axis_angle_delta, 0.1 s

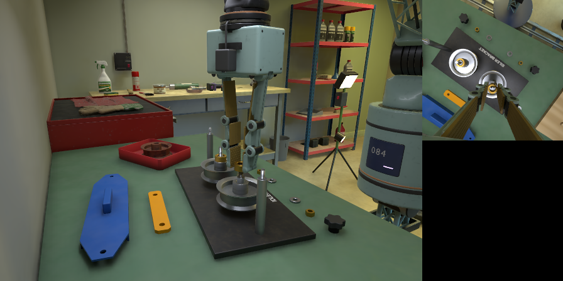R 824 125 126, 0 0 -100, -32 95 0, 27. Camera 1119 573 314, -43 -86 -28, -89 45 0

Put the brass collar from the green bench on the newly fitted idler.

position: 0.0 0.0 -1.5; rotation: 0.14 -0.99 -0.02 0.1; gripper: 0.0
